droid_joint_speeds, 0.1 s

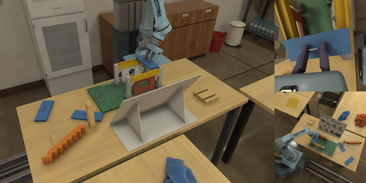R joints 11 9 -10 111 -51 64 -109, 437 -230 194, -1 -50 -86, -100 0 1, 26. Torso joints 379. Base. Camera 1393 -872 809, -68 42 -60, 51 86 2

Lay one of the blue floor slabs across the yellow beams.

[0.00, 0.02, 0.00, 0.04, 0.00, -0.07, 0.06, 0.76, 0.000, 0.000, 0.000, 0.00]
